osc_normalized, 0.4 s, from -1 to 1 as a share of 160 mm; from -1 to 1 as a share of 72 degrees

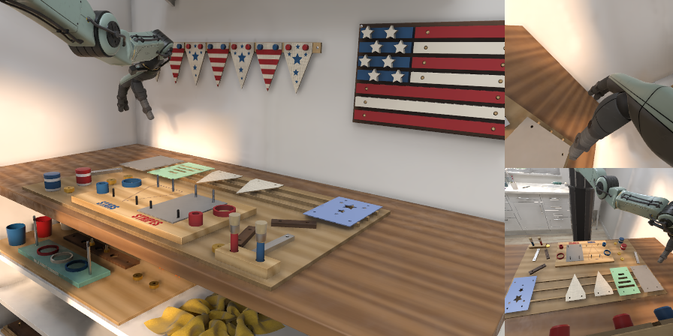R 506 694 188, 13 19 -97, -43 90 12, 115, tips 19 -13 147, 31 125 149, 8 125 150, -14 48 79. Base. Camera 159 -825 380, 45 86 -24, 89 -45 2

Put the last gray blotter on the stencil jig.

[-0.003, 0.000, -0.194, 0.000, 0.000, 0.000, -1.00, 0.000, 0.000, 0.000, 0.000, 0.000, 0.000, 0.000, 0.000, 0.000, 0.000, 0.000, 0.000, 0.000, 0.000, 0.000]
